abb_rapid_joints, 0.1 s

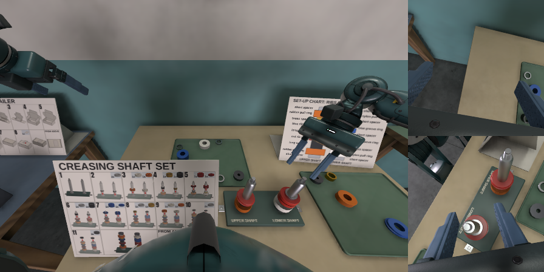R joints 89 73 -84 110 -52 95 -89, 332 -259 1060, -37 46 -81, 77 63 1, 48. L joints 128 77 -104 105 -93 77 28, 502 409 1197, 62 0 -79, 0 -100 0, 110. Torso joints 426. Base. Head 0 41. Camera 113 0 1362, 75 0 -66, 0 -100 0
T_ROB_R: MoveAbsJ [88.8,73.0,-83.7,110.2,-52.1,95.0,-88.9], vmax, fine, tool0;
T_ROB_R: g_MoveTo 48.0;
T_ROB_L: MoveAbsJ [128.5,77.5,-104.0,104.8,-93.4,77.0,27.5], vmax, fine, tool0;
T_ROB_L: g_MoveTo 110.0;
Set_torso [426.1];
Set_base [0.0,0.0,0.0];
Set_head [0.0,41.3];

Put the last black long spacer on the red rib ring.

T_ROB_R: MoveAbsJ [88.0,64.5,-82.6,107.5,-49.8,91.6,-83.3], vmax, fine, tool0;
